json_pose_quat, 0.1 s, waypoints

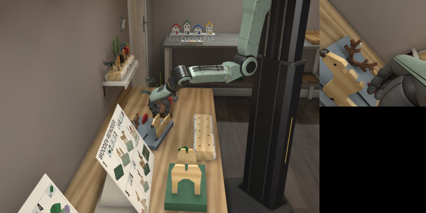R 493 -169 132, -27 -22 -94, 63 -78 0, 28, tips 19 32 149, 27 80 150, 6 80 150, -16 80 145. Base. Camera 1293 1110 834, -48 -78 -41, -85 53 -2
{"arm": {"position": [0.493, -0.169, 0.132], "rotation": [0.057, 0.928, 0.329, -0.168], "gripper": 0.028, "thumb": [0.019, 0.032, 0.149], "index": [0.027, 0.080, 0.150], "middle": [0.006, 0.080, 0.150], "ring": [-0.016, 0.080, 0.145]}, "base": [0.000, 0.000, 0.000]}

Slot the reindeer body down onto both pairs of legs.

{"arm": {"position": [0.493, -0.168, 0.076], "rotation": [0.057, 0.927, 0.329, -0.168]}}
